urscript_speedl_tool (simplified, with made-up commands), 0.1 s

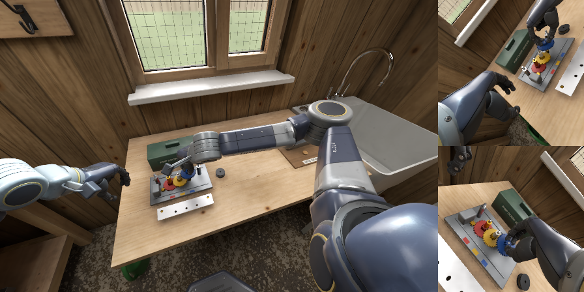R -115 467 356, -2 100 2, -62 -3 78, 7, tips 15 37 123, 24 61 125, 6 58 124, -10 42 56, -22 41 51. L -313 430 252, 1 100 0, -17 0 -98, 36, tips 15 -21 124, 24 -72 126, 6 -72 125, -10 -41 66, -21 -39 59. Base. Head -18 43. Camera 545, 0 69 72, 100 0 0

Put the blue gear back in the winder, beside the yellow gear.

right: speedl(in_tool([0.000, -0.001, 0.024, 0.00, 0.00, 0.00]), a=5)
right: rq_move(255)
right: set_thumb([0.000, 0.000, 0.000])
right: set_index([0.000, 0.000, 0.000])
right: set_middle([0.000, 0.000, 0.000])
right: set_ring([0.000, 0.000, 0.000])
right: set_little([0.000, 0.000, 0.000])
left: speedl(in_tool([0.000, 0.000, 0.000, 0.00, 0.00, 0.00]), a=5)
left: rq_move(160)
left: set_thumb([0.000, 0.000, 0.000])
left: set_index([0.000, 0.000, 0.000])
left: set_middle([0.000, 0.000, 0.000])
left: set_ring([0.000, 0.000, 0.000])
left: set_little([0.000, 0.000, 0.000])
set_base([0.000, 0.000, 0.00])
set_head([0.00, 0.00])
